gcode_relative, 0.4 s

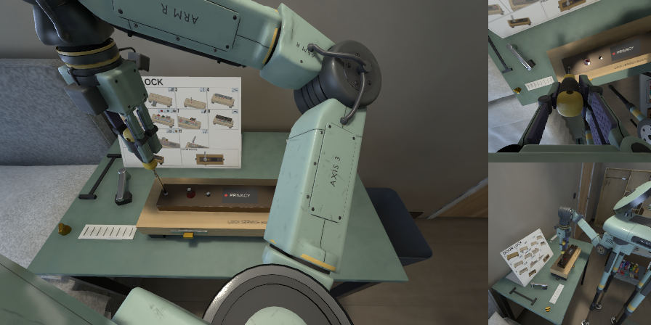R 405 312 283, 0 0 -100, 6 -100 0, 31. Base. Head 22 48. Camera 229 29 534, 62 25 -74, 37 -93 0

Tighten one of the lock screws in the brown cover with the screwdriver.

G91 G1 X2.4 Y0.8 Z0.0 A-0.3 B0.0 C48.5 S0.0
